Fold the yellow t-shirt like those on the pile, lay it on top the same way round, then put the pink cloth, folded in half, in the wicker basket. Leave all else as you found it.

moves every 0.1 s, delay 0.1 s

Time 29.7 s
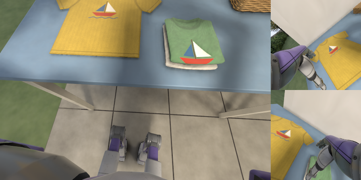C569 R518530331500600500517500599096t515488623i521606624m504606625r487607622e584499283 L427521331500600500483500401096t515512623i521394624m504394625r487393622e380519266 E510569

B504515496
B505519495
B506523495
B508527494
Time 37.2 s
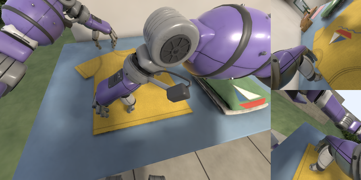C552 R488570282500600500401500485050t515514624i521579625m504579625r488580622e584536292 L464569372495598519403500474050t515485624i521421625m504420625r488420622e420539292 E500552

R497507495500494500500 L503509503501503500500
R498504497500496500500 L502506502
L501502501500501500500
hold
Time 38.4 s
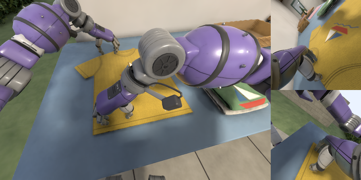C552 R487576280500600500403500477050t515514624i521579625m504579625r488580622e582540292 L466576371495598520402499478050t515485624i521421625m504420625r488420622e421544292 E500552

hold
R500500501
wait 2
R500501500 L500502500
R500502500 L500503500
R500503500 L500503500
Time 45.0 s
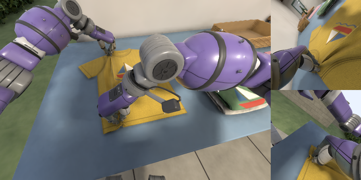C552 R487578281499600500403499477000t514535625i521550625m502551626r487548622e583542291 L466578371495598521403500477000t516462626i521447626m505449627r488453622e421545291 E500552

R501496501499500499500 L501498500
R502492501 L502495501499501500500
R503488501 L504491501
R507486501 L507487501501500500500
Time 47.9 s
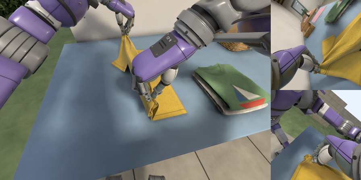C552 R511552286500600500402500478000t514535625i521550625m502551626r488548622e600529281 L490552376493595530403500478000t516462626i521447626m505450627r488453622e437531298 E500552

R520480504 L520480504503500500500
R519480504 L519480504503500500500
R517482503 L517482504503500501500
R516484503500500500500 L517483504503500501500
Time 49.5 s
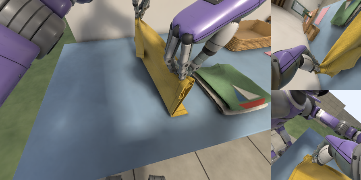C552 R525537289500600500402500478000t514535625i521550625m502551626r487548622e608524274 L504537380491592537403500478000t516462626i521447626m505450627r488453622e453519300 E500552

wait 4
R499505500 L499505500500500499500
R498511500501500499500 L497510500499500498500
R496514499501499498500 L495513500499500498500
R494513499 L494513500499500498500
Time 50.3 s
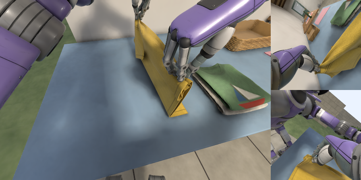C552 R525539289501600500402501478000t514535625i521550625m502551626r487548622e608525274 L504539380492593537403501478000t516462626i521447626m505450627r488453622e452520300 E500552

R493511499500500498500 L492512499499500498500
R492511499500500498500e497499504 L491511499499500497500e484509499
R489509497501500498500 L488509498499500497500
R486508497501500498500 L486508498499500497500
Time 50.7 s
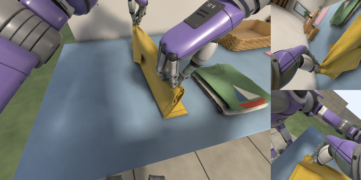C552 R522544288504600501403504477000t514535625i521550625m502551626r488548622e606526276 L501544379496593535403504478000t516462626i521447626m505450627r488453622e445525300 E500552

R484507496501500498500 L484507497499500497500
R483507496500500498500 L483507497499500497500
R483507495501500497500 L482508496499500497500
R484509496501500497500 L484508496499500497500
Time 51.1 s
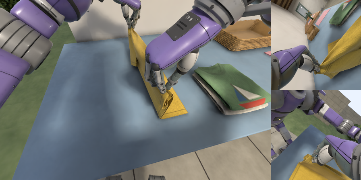C552 R516547287507600502403507477000t514535625i521550625m502551626r488548622e602525280 L495547378499594534403507477000t516462626i522447626m505450627r488453622e439529299 E500552

R485511496501500497500 L485511497499500497500
R487513497500500497500 L487513498499501497500
R487514497501500497500 L487515498499501496500
R487516497501500497500 L487516497499500496500
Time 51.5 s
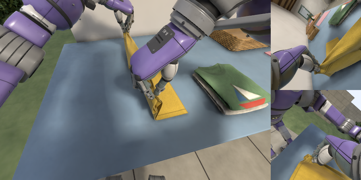C552 R510551286511599503403512477000t514535625i521550625m502551626r488548622e596525285 L489551377503594533403511478000t516462626i522447626m505450627r488453622e433534297 E500552

R488516497501500497500 L487516497499500496500
R488517497501500497500 L488517497499500496500
R487516497501500497500 L488516498499500496500
R487515497501500497500e487499508 L487515498499500497500
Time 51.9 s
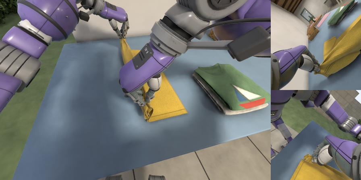C552 R505558285516599504404516478000t514535625i521550625m502551626r488548622e591527288 L484558375509594532404517478000t516462626i522447626m505450627r488453622e428540295 E500552

R486513497501500496500 L486514497499501496500
R485512496501500496500 L485513497499501496500
R484512496501500496500 L484512497499500496500
R485512496501500497500 L484511497499500496500
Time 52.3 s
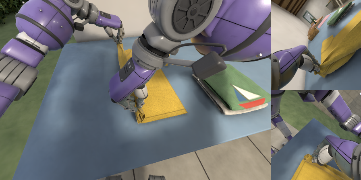C552 R500564283521598505405522478000t514535625i521549625m502551626r488548622e584527292 L479564374514594531405521478000t516462626i522447626m505449627r488453622e423545292 E500552

R485511496501500497500 L485512497499500496500
R485511496501500497500 L486511497499501495500
R486511497501500496500 L486512497500501496500
R487511497 L486511497500500497500
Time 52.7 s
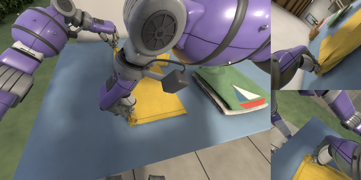C552 R494568282526596506406527478000t514535625i521549625m502551626r488548622e575527296 L473568373520594529406527478000t516462626i522447626m505449627r488453622e420549290 E500552

R488510497501500498500 L487511497499500497500
R488510497501500498500 L488510498499500497500
R488509498500500497500 L488510498499500497500
R490509498500500497500 L490509498
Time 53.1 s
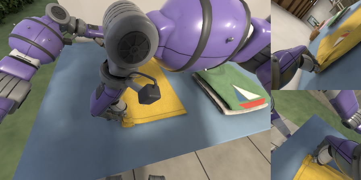C552 R489573281530595507407531479000t514535625i521549625m502551626r488548622e568528298 L468573372524593528407531478000t516462626i522447626m505449627r488453622e417552287 E500552

R491509498501500498500 L490509498499501498500
R492508497501500499500 L491507498500501498500
R494505498 L494505499500500498500
hold
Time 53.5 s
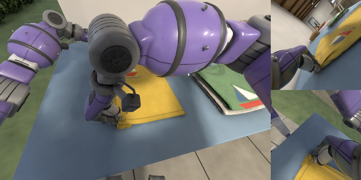C552 R485576280533594508408534479000t514535625i521549625m502551626r488548622e562529299 L464576371527592528408534479000t516461626i522447626m505449627r488453622e415554285 E500552

hold
hold
L499500500
R499499500t504531486i498485493m502494496r499504500 L499499500t503466485i498519492m499508495r499495501
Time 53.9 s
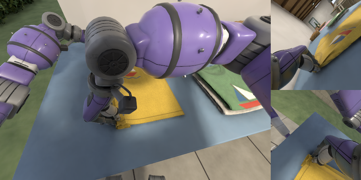C552 R484577280533594508408534479000t514535625i521549625m502551626r488548622e562529299 L463577371528592528409534479000t516461626i522447626m505449627r488453622e415555285 E500552

R498499500t502508496i499505499m501509499r499516501 L498499500t500491495i499500498m498492498r499483501
R498498499t501486500i500520501m501523501r500526500 L498499499t500514498i500483500m499478499r499474501
R498498499t501479500i500523500m501519500r500521500 L497499499t500521499i501479499m500476499r500476499
R498498499t500477501i500520500m501515500r501510499 L498498499t500527499i501481499m501481500r501486499
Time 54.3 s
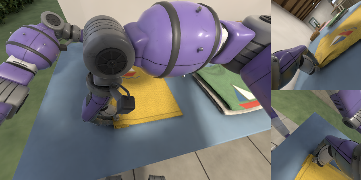C552 R483576279533594508408534479017t515532624i521561626m503566626r487567623e561529299 L462576371528592528409534479013t516465624i521438626m504435625r486433623e415555285 E500552

R497499500t500489500i500512499m501507499r501507499 L498498500500501501500t499514500i500489499m500492500r501493499
R497499500t500498500i500505500 L498498500e497494501
R498498500m500502500r500504500 L498498500499500501500t500499500i500499500e497495500
R498498499499500501500 L497498499
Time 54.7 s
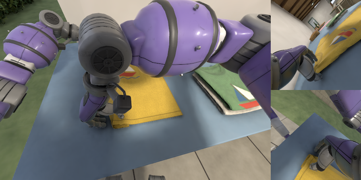C552 R482575279533594508408534479046t515516625i521577625m504577625r488577621e560528300 L461575370527592527408533479047t515484624i521423625m504423625r487423622e414553285 E500552

R497498499 L497498499500500501500
R497498500499500502500 L497498499500500502500
R498497500 L498497500
R499497499500500502500 L499497500499500502500
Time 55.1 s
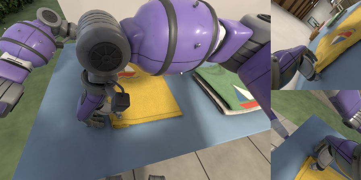C552 R481574279531595507408532478045t515517625i521577626m504577625r487577622e560529300 L460574370525593527407531479045t515483624i521423625m504423625r487422622e413552285 E500552

R500495500500500503500 L499496500499500503500
R500494500499501505500 L500493500499500505500
R501491500498501506500e511498498 L501490500499500506500
R501489500498500506500 L502489500499500506500
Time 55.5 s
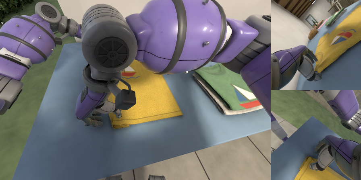C552 R481572279526596506406527479045t515517625i521577626m504577625r487577622e562529299 L460572370521594526406526479045t515483624i521423625m504423625r487422622e413550286 E500552

R501486501499500506500 L501487500499500506500
R501485500499500506500 L501485500498500506500
R501484500499500506500 L501483500498500506500
R501484500498500505500 L501483500499500505500
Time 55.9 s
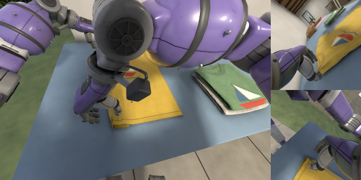C552 R481566279518598504404518478045t515517625i521577626m504577625r487577622e566528299 L460567370512596524404518478045t515483624i521423625m504423625r487422622e415546288 E500552

R500490500499500503500 L501489500499500503500
R500496500
hold
hold
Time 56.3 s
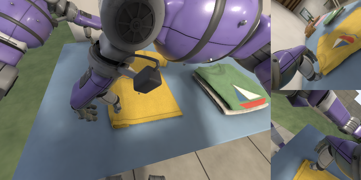C552 R481563279514599503403514478045t515517625i521577626m504577625r487577622e568528298 L460563370509597523403514478045t515483624i521423625m504423625r487422622e416542289 E500552

R507499502500500501500t500502500i500498500m500498500r500496500 L507499501501500501500t500496500i500505500m500505500r500505500
R514499503499500502500t500510498i500495499m500497499 L514499502501500502500t500491499m500503499
R522499505499500503500t500503500i500498500m500498500r500498500 L522498503500500503500t500498500i500502500m500502500r500502500
R526499505499500503500t500506499i500496500m500498500r500498500 L526499504500500504500t500495500i500503500m500502500r500501500
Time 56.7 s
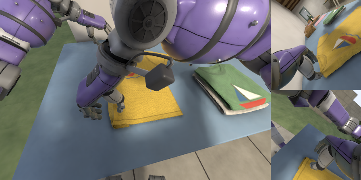C552 R485563280512599502403512478037t515522624i521574625m504575625r487574622e572528297 L464563370507597523403512478036t515478624i521427625m504426625r487427622e417542290 E500552

R529499506499500504500t501515497i500491498m500495499r500499500 L529499505500500504500t501486497i500509498m500506499
R530499507499500504500t500501500i500499500m500499500 L531499505501500505500t500498500i500502500m500501500
R533499507499500504500t500495501m500499500e537507479 L533499505501500505500t500505500i500497500
R534499507499500505500e539506475 L535500505500500505500t499509502m500498501
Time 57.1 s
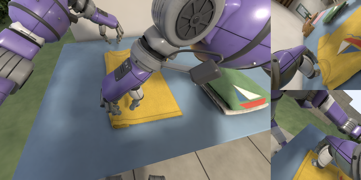C552 R496562282506600501403506478027t515529623i521570625m504572625r488573622e585532291 L475562372501597524403506478026t515471623i521432625m504429625r487427622e424540294 E500552

R534500507499500505500t500495501e536506473 L534500506500500504500
R532502507499500503500e532506474 L533501506501500504500
R531505507499500502500 L531504506
R529509507 L529509506
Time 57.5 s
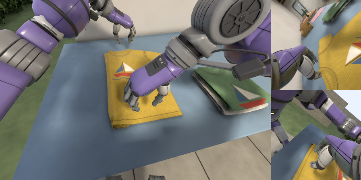C552 R510563285500600500402500478036t515522624i521572625m504572625r488573622e600535281 L489563375495597524402500478036t515479625i521427625m504428625r487427622e435536298 E500552

R526512506 L525512506501499500500
R523514506 L523514506
R519513504 L518513504501500501500
R515511504 L515511503
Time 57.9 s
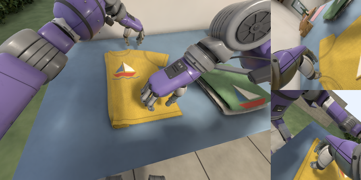C552 R520568287499600500403499478036t515521625i521572625m504572625r487573622e609538272 L499568377494597525403500477036t515479625i521427625m504428625r487427622e445537299 E500552

R508506502 L509506502501500500500
hold
R500500500
hold
